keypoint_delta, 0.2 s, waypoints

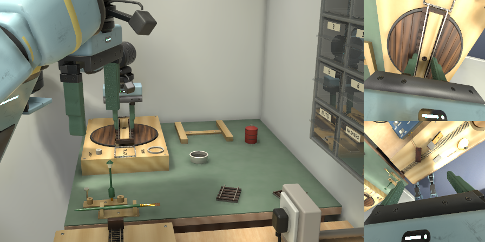R -124 197 640, 0 100 0, -25 0 -97, 110. L -173 439 1310, 0 100 0, -99 0 -13, 35. Base. Camera 1316, 0 31 95, 100 0 0

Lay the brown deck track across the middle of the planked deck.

R500500500 L499505500509500501490500499 B500500500
